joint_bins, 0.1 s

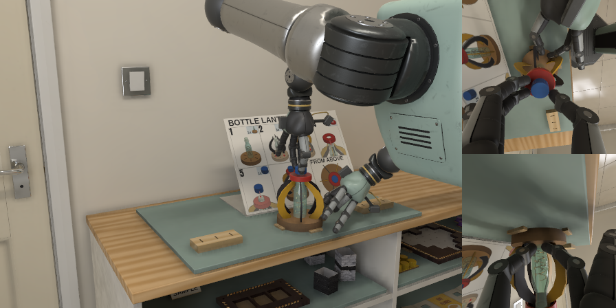R joints 75 54 -116 120 -5 -18 -21, 480 -52 49, 40 67 -63, -87 50 -2, 6, tips 0 -13 145, 23 101 131, 0 11 147, -23 102 130. L joints 109 9 -110 94 -72 17 157, 513 3 177, 1 0 -100, -96 28 -1, 30, tips 0 25 145, 23 -23 146, 0 -22 147, -23 -102 129. Torso joints 786. Base. Camera -399 685 458, 86 -46 -22, -47 -88 -1

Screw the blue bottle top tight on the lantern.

128 128 128 128 128 128 128 61 128 128 128 128 128 128 128 128 128 128 128 128 128 128 128 128 128 128 128 42 128 127 128 128 130 128 128 131 128 128 128 128 128 128 128 128
